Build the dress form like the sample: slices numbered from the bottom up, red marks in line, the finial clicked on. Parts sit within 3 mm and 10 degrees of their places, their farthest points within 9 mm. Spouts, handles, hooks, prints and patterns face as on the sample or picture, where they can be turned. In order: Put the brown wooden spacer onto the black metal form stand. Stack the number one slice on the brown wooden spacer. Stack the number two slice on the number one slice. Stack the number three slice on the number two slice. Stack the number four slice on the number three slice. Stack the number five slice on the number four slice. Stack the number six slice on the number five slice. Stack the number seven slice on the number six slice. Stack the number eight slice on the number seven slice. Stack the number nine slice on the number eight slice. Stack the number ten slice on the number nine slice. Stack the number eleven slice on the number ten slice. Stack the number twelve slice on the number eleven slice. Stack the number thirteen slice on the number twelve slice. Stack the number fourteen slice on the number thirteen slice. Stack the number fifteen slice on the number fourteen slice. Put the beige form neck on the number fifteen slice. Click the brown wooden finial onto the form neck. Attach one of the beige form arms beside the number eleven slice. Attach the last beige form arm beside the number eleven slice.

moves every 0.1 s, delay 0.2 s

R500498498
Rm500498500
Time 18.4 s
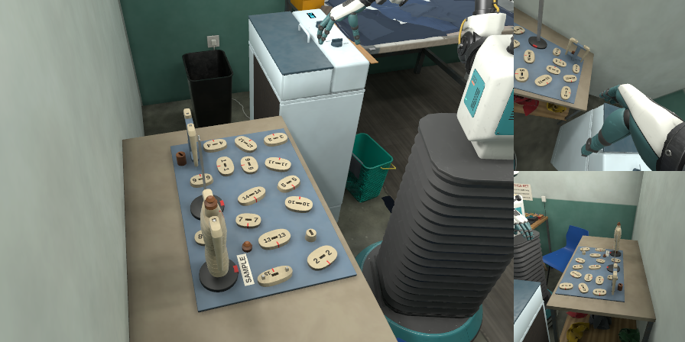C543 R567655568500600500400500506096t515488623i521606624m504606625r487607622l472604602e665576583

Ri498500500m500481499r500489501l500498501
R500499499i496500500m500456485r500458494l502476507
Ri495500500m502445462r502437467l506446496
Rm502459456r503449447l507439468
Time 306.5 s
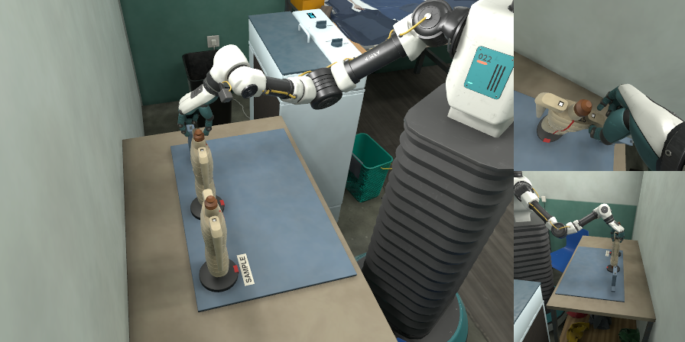C543 R458678477500600501400500491021t515522624i515572625m506544574r490540566l478539559e548664511

R501498501
hold
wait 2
R502490500
R504482500t500493500i500507500
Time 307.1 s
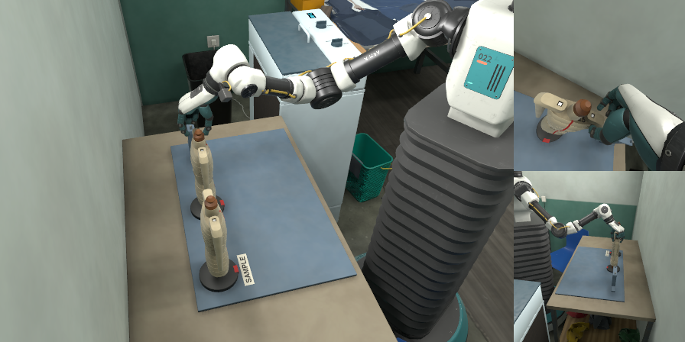C543 R458678477500600501400500491021t515522624i515572625m506544574r490540566l479539559e548664511

R513473500500498500500t500488500i500513500
R525472499500495500500i500511500
R538472497499493500500t500493500
R547476495500492500500
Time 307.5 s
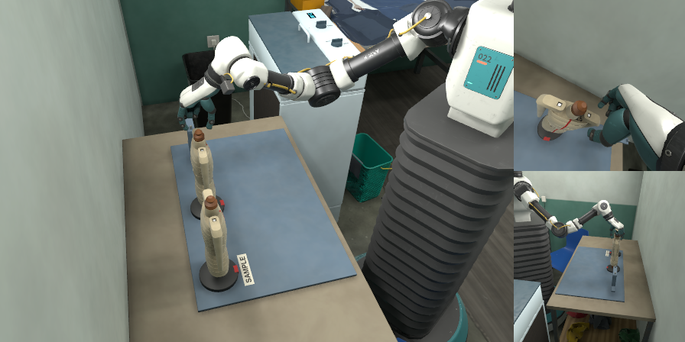C543 R461671477500600501401500490034t515514624i515581625m506544574r490540566l479539559e547663511

R552479492500490499500
R554481490500489499500
R551484489500490499500
R545487490500492499500
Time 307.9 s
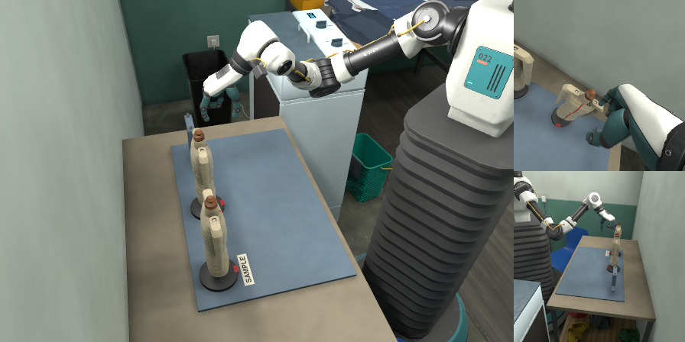C543 R479662475499600501402499478040t515509624i515584625m506544574r490540566l479539559e549663523

R533490492500494499500
R522494494500496499500
R511497496
R505498497
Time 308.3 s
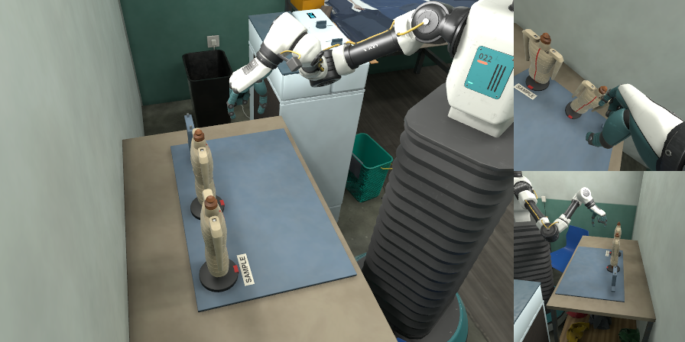C543 R494658472499600501405499469040t515509624i515584625m506544574r490540566l479539559e550661533

R501498498500499500500
hold
hold
hold
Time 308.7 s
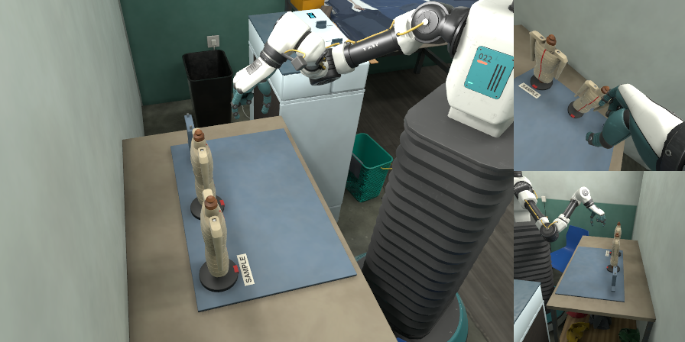C543 R496658472499600501406500467040t515509624i515584625m506544574r490540566l479539559e551660534

hold
hold
R501499497
hold
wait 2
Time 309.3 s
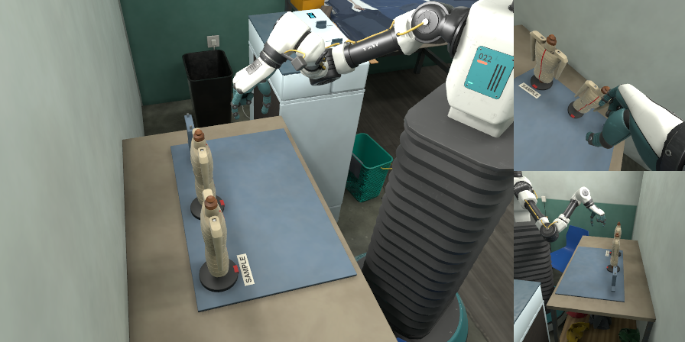C543 R496658471499600501406500467040t515509624i515584625m506544574r490540566l479539559e551660534

hold
hold
hold
hold
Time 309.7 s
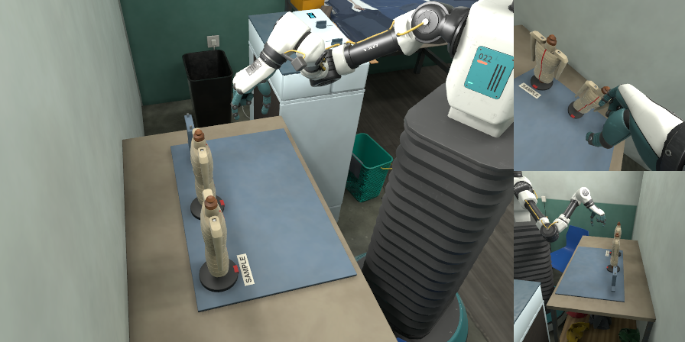C543 R496658471499600501406500467040t515509624i515584625m506544574r490540566l479539559e551661533

hold
hold
hold
hold
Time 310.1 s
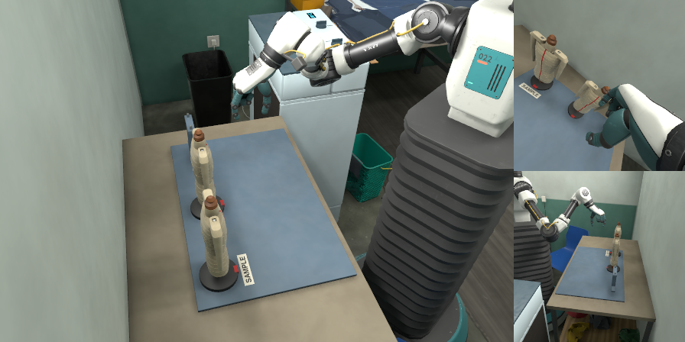C543 R496658471499600501406500467040t515509624i515584625m506544574r490540566l479539559e551661533

done
